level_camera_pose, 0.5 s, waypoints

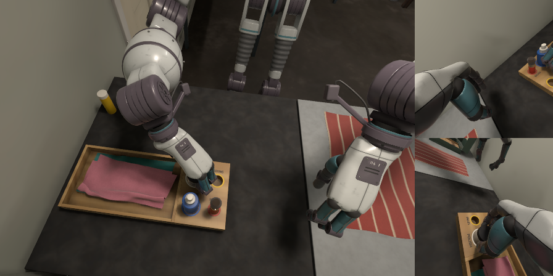R -11 558 203, 1 100 0, 69 -1 -72, 41, tips 22 30 153, 30 92 154, 6 90 154. L 255 452 111, 1 100 0, 32 0 95, 50, tips 21 -23 153, 30 -93 154, 6 -93 154. Base. Camera 625, 3 87 49, 100 -4 0
R497640301501600500569499428041t500500500i500500500m500500500 L564613278501600500532500595050t500500500i500500500m500500500 B500500500

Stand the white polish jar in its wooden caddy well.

R496630302500600500569500428047t500496500i500504500m500504500 Li500500501
